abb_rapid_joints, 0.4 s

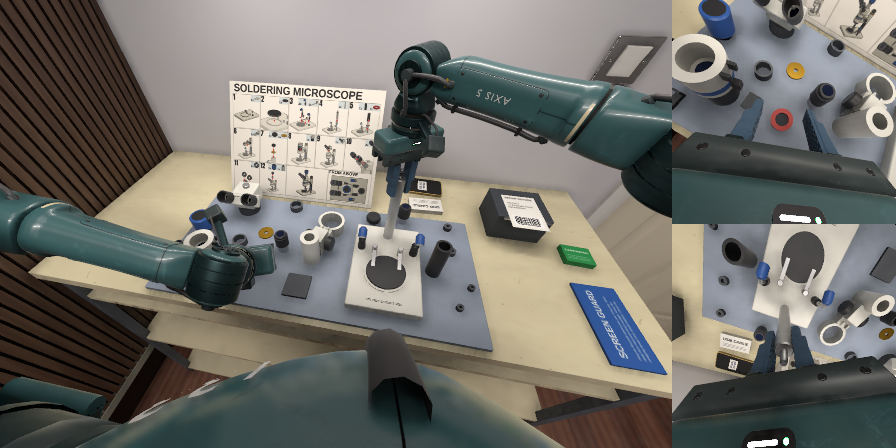R joints 95 13 -90 70 -85 94 25, 531 -39 1026, -2 -1 -100, -54 84 0, 22. L joints 83 56 -115 140 -160 91 -65, 397 240 917, 67 24 -71, 34 -94 0, 56. Torso joints 414. Base. Head 10 46. Camera 109 14 1343, 68 12 -72, 17 -99 0
T_ROB_R: MoveAbsJ [95.4,12.5,-90.2,69.5,-84.8,94.1,24.6], vmax, fine, tool0;
T_ROB_R: g_MoveTo 21.7;
T_ROB_L: MoveAbsJ [83.0,56.0,-115.5,140.1,-159.6,91.0,-65.4], vmax, fine, tool0;
T_ROB_L: g_MoveTo 56.5;
Set_torso [413.7];
Set_base [0.0,0.0,0.0];
Set_head [9.9,45.9];

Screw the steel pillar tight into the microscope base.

T_ROB_R: MoveAbsJ [95.4,12.6,-90.2,69.5,-84.7,94.0,28.9], vmax, fine, tool0;
T_ROB_R: g_MoveTo 15.4;
Set_base [-0.1,0.0,0.0];
Set_head [9.8,45.9];
